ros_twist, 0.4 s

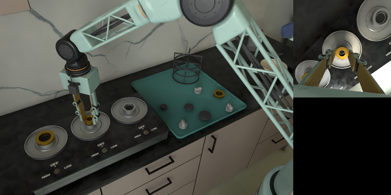R 676 558 989, 0 0 -100, -77 -64 0, 49. Camera -103 714 1737, 66 -37 -65, -50 -87 -1

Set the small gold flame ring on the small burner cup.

twist: {linear: {x: 0.000, y: -0.001, z: -0.020}, angular: {x: 0.00, y: 0.00, z: 0.00}}
gripper: {position: 0.039}
